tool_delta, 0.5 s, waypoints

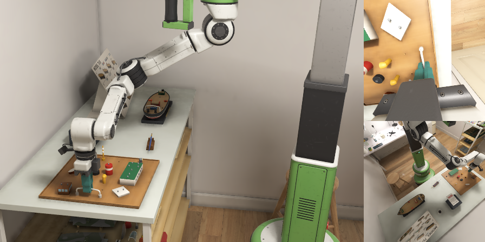R -313 811 1312, 0 100 0, -16 0 -99, 5. Base. Camera 1692, 1 39 92, 100 -2 0

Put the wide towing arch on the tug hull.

R501500500500500500499 B500500500
